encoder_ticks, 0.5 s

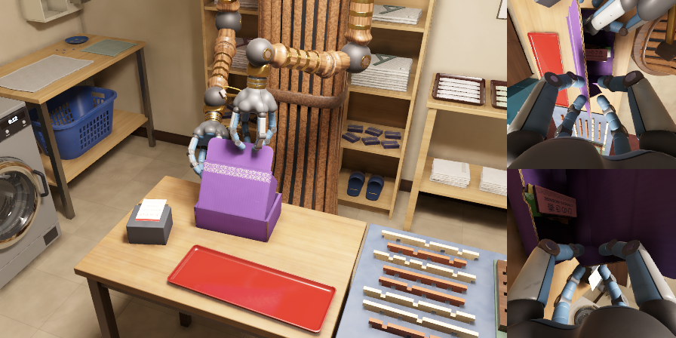R joints -22 -25 5 98 5 -17 53, 527 -116 158, 78 26 -56, 56 -69 46, 45, tips 0 -32 178, 32 0 179, 0 32 179, -32 0 179. L joints -47 -5 15 114 -6 -98 76, 499 29 278, 24 0 -97, -68 -71 -17, 39, tips 0 30 178, 30 -1 178, 0 -28 178, -29 0 178. Torso joints 724. Base. Camera 1697 537 1026, -78 -32 -54, -38 92 0
1792,1761,2103,3164,2106,1852,2650,45,0,-32,178,32,0,179,0,32,179,-32,0,179,1510,1994,2219,3349,1976,935,2914,39,0,30,178,30,-1,178,0,-28,178,-29,0,178,724,0,0,2048

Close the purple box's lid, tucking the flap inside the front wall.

1814,1726,2084,3216,2090,1829,2654,45,0,-32,179,33,0,179,0,33,179,-33,0,179,1510,1993,2219,3349,1976,934,2914,44,0,32,179,33,0,179,0,-33,179,-33,0,179,724,0,0,2048
